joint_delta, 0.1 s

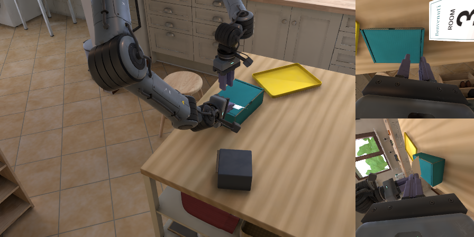R joints 49 37 -125 90 10 24 -53, 250 -17 201, -12 91 -41, 2 -41 -91, 0. L joints -19 23 -37 114 -55 -84 -93, 156 105 184, -1 3 -100, -18 -98 -3, 26. Torso joints 787. Base. Camera 735 -773 904, -53 55 -64, 75 65 -7

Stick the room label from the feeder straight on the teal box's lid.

R524436490443456568495499 L500500501500500500500500 B500500500
